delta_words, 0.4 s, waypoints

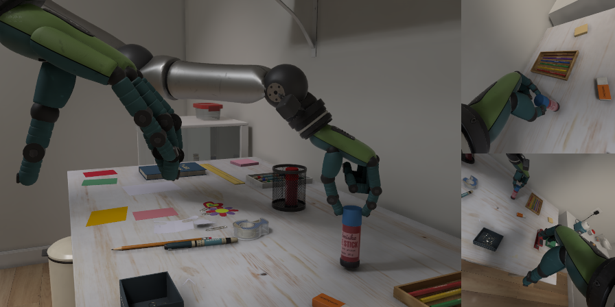R -115 77 360, 1 100 0, 97 -1 24, 96, tips 15 -12 123, 21 106 124, 4 106 125, -13 107 122, -28 104 102. L 193 203 637, 4 100 -1, -96 5 28, 13, tips 15 -27 124, 15 -67 125, 6 -43 72, -10 -40 64, -21 -39 57. Camera 306, 0 18 98, 100 0 0

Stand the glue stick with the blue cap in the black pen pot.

R right 0 L left 4 up 70 away 20 ccw 3 close 13t500490498i502511498m500500495r500500495l500500497
